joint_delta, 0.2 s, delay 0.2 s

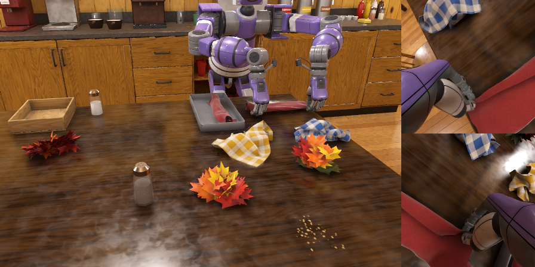R joints 116 24 -88 72 75 -79 46, 604 -87 774, -44 -2 -90, 90 5 -44, 0, tips 16 44 122, 20 57 124, 4 59 125, -12 55 122. L joints 127 31 -107 74 88 -67 42, 604 144 773, -44 2 -90, -90 4 44, 0, tips 16 -42 123, 21 -56 125, 4 -54 124, -13 -50 122. Torso joints 294. Base. Camera 1755 -535 1258, -88 16 -44, 18 98 0

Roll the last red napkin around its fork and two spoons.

R496484503464514491475500t501510496i500492497m500497498r500501500 L492483504465519482475500t501487494i499511496m500504498r500500500 B500500500
